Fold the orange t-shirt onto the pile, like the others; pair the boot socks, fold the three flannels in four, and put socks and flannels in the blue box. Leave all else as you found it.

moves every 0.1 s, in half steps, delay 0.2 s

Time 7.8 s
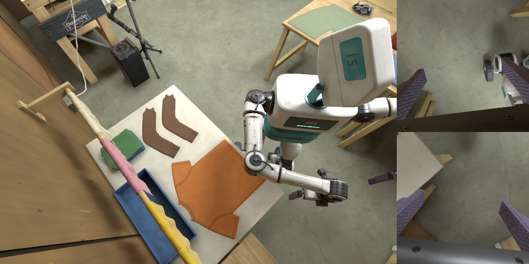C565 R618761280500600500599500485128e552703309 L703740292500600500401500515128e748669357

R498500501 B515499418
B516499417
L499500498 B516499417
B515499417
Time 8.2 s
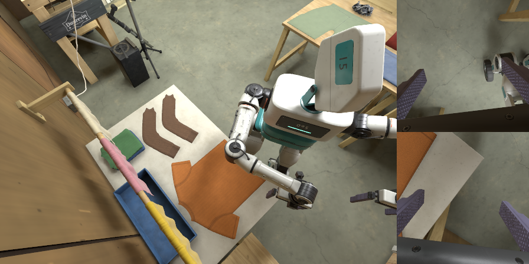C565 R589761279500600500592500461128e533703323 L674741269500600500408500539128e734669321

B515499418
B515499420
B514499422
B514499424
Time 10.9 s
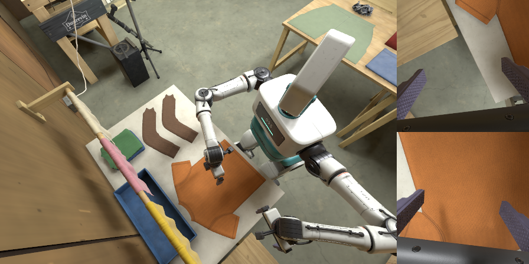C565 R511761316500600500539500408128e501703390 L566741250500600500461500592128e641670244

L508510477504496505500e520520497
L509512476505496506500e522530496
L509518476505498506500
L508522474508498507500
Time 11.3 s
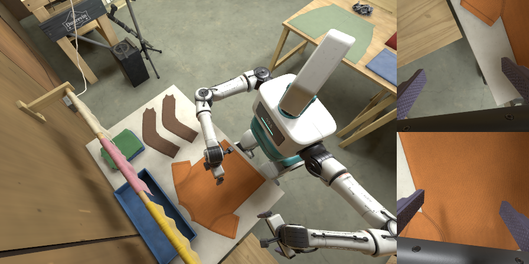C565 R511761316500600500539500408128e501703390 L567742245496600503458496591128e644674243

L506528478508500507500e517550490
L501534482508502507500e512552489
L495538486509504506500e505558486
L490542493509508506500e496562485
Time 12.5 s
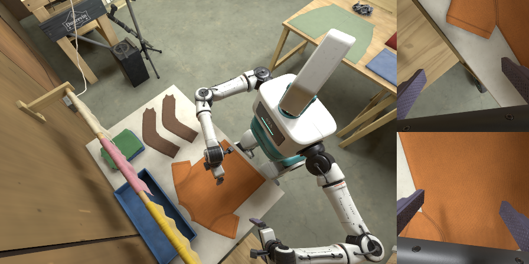C565 R511761316500600500539500408128e501703390 L557766243488597522482476595128e640710235

L453516517489530498500e438504491
L457508512487528500500e441498494
L460506510486524498500e445492496
L464502505486522498500e449488498
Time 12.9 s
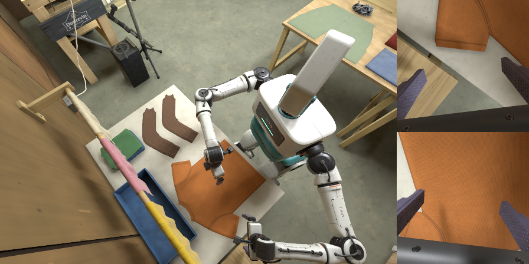C565 R511761316500600500539500408128e501703390 L546770247494598518504482598128e627712233

L468498501486522498500e457484499
L473494498486518498500e463480500
L478494494486514498500e468482501
L482494496489512498500e474486502
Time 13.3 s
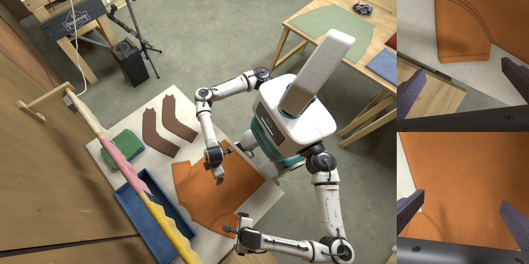C565 R511761316500600500539500408128e501703390 L539770247498600509521492597128e615710232

L488494497492510499500e478486501
L492496496494506499500
L496498498497502500500
hold
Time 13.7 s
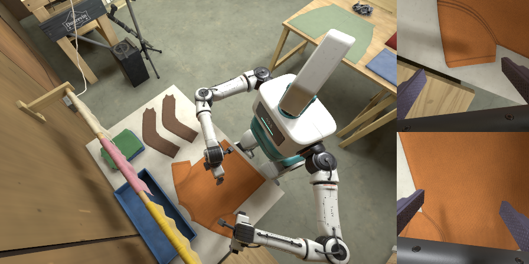C565 R511761316500600500539500408128e501703390 L535769246500600501529499596128e609706232

hold
R509500498500504500500
R520500497499510498490 L500500500500500500490
R538500494499520496500
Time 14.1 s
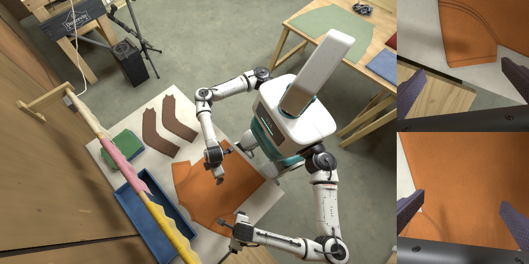C565 R511761316500600500539500408128e501703390 L535769246500600500529500596128e609706233

R551502492498528494483 L500500500500500500483
R557504490498530494500 L500502500
R558504491500530493483 L500504500500500500492
R557504490500530493500 L500504500
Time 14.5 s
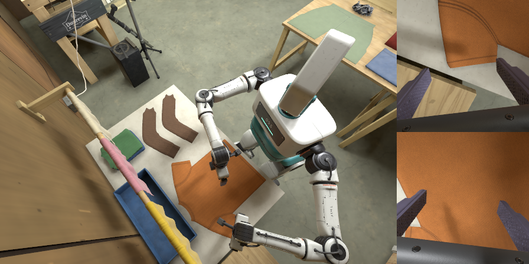C565 R520761315503600499523498403112e501704388 L535769246500600500529500596111e609706233

R554506489498532494492 L500504500500500500493
R553508491497532492500 L500506500
R551508492498530491493 L500506500500500500492
R551508492500530493500 L500506500
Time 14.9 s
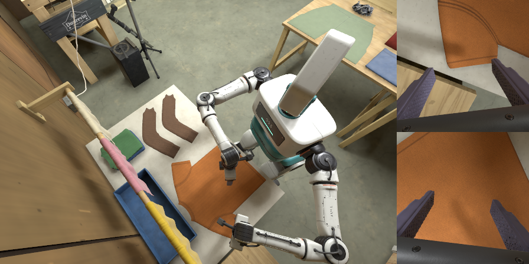C565 R532762312507600496499497400096e503705385 L535769246500600500529500596096e609706233

R550510493498532494492 L500506500500500500493
R548512491498532494500 L500508500
R546512491498530494493 L500508500500502500492
R547512493500530493500 L500510500
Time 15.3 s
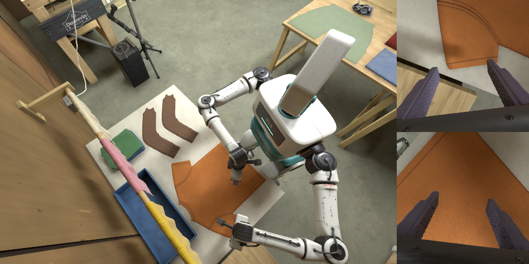C565 R543764311511599493475496403081e504707383 L535771246500600500529500596081e609707233

R545514494498532491492 L500510500500500500493
R542514493497532492500 L500510500
R541514492498530494493 L500510500500500500493
R541516492498530494500 L500512500
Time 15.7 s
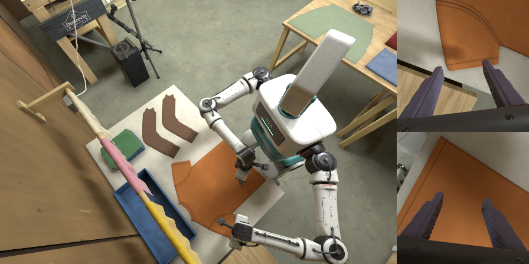C565 R552767309514599490456497410066e505710380 L535773246500600500530500595066e609707233

R540516493498532494492 L500512500500500500492
R538516494500532493500 L500512500
R538518494500528493497 L500512500500500500497
R538522494499520496500 L500516500
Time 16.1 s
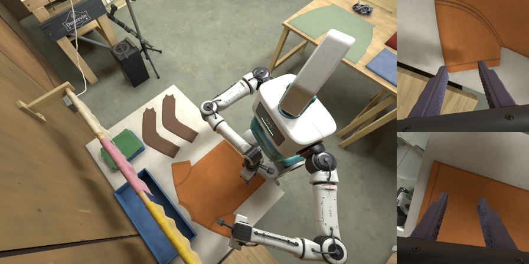C565 R562771307515598484433498426051e507713378 L535776246500600500530500595051e609708233

R535526494499510498500 L500518500
R532534493499504498500 L500524500
R531538495499500498497 L500528500500500500496
R525540496 L500528500
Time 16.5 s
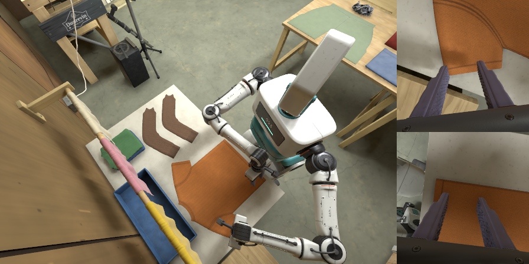C565 R570776306516597482424500435048e510716375 L535779246500600500530500595048e609709233

R522536496 L500524500
R516526498 L500516500
R509516498 L500510500
R504506499 L500506500
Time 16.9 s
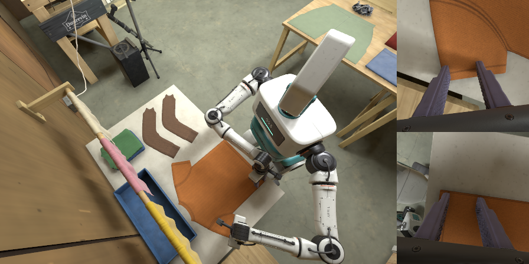C565 R576784305516597482424500435045e513720372 L535785246500600500530500595044e608711233

hold
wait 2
R500500500 L500500500
R500504500 L500502500
R502506499 L500504500
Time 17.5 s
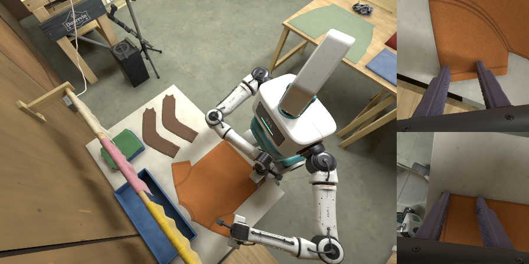C565 R577786305516597482424500435045e514721372 L535786246500600500530500595044e608712233

R502506499
R502506499 L500502500
R500506500 L500502500
L500504500
R500506500
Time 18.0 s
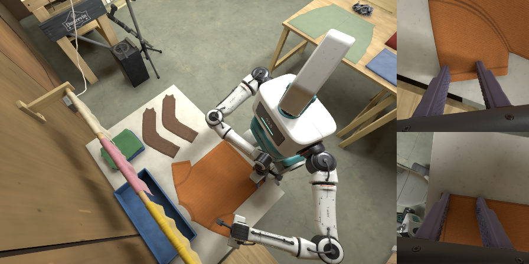C565 R577786305516597482424500435045e514722371 L535786246500600500530500595044e608712233

hold
L500504500
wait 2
R500508500500500500493 L500504500500500500494
R499506498
R498506497500500500490 L500502500500500500490
R496506495
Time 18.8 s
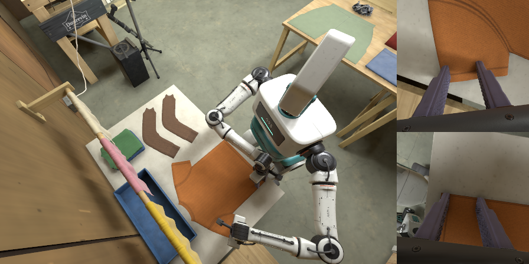C565 R577786305516597482424500434045e514722371 L535787246500600500530500595044e608712233

R495506496500502500492 L500504500500500500490
R495508496 L500504500500500500493
R495508496501500502494 L500504500500500500490
R493506498 L499504498500500500490
